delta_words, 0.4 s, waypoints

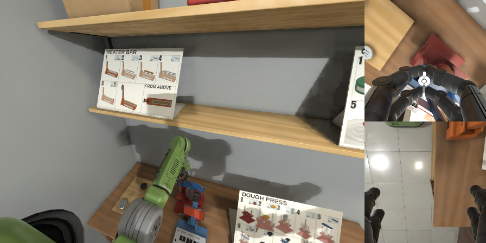R 610 636 -98, 0 100 0, 29 0 96, 126, tips 18 -74 147, 18 74 147, -18 74 147, -18 -74 147. L -9 634 447, 0 100 0, 94 0 33, 0, tips 19 5 146, 18 -9 146, -18 -9 146, -18 5 146. Base. Camera 869, 0 49 87, 100 0 0

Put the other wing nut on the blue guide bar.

R right 0 tipaway 0i500500500m500500500 L near 2 cw 52t500485491i500523487m500522488r500477487 B500500500
